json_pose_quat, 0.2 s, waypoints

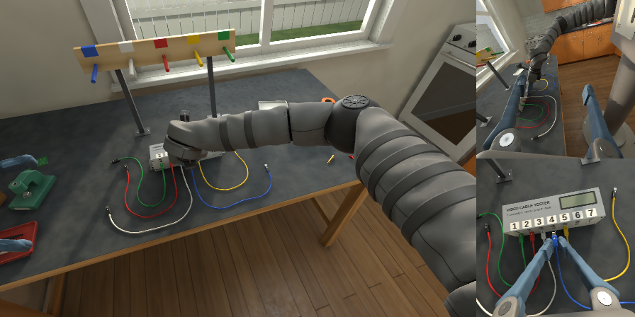R 613 121 867, 52 13 -84, 25 -97 0, 9. L 326 329 1100, 27 -93 -24, -92 -18 -36, 124. Camera 99 -5 1426, 68 -4 -74, -6 -100 0
{"right": {"position": [0.613, 0.121, 0.867], "rotation": [0.035, -0.953, -0.121, -0.277], "gripper": 0.009}, "left": {"position": [0.326, 0.329, 1.100], "rotation": [0.270, 0.528, -0.582, 0.556], "gripper": 0.124}}

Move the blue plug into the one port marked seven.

{"right": {"position": [0.616, 0.112, 0.869], "rotation": [0.035, -0.952, -0.121, -0.278], "gripper": 0.000}}
